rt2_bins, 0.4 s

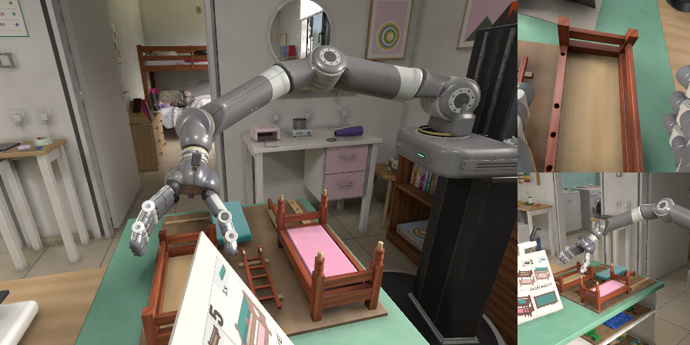R 776 383 120, 1 76 -65, 97 15 19, 149, tips 0 -88 176, 30 84 178, 0 85 178, -30 85 178. Base. Camera 639 842 438, -1 -93 -36, -100 2 -2

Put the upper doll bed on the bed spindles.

0 126 139 94 128 128 128 16 128 131 128 128 126 128 128 127 128 128 126 128 128 128 128
